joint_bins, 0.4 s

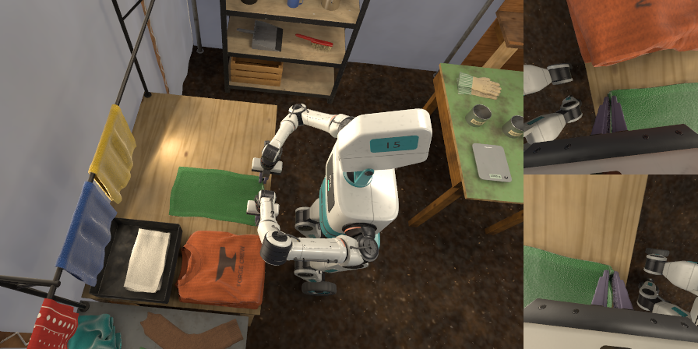R joints 47 39 -58 121 -122 105 159, 382 -161 816, 7 0 -100, -100 3 -7, 10. L joints 110 10 -128 108 96 -52 -1, 390 41 816, 7 0 -100, 100 -3 7, 5. Torso joints 337. Base. Camera 428 571 2304, -2 -46 -89, -100 -6 6

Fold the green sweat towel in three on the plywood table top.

145 127 130 122 150 137 129 16 133 134 140 120 151 113 106 10 127 128 128 128
